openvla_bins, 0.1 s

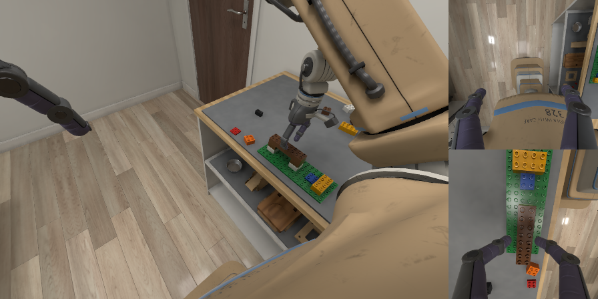R 211 -24 580, -1 67 74, -77 46 -44, 39, tips 0 -28 145, 0 27 146. L -198 9 141, 0 67 74, 79 -46 41, 126, tips 0 75 146, 0 -74 147. Base. Head -38 48. Camera 510, 0 -67 -74

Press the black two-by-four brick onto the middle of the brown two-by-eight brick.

144 127 122 128 119 118 94 128 128 128 128 128 128 128 128 128 128 128 128 255 128 128 128 128 128 128 128 128 128 128 128
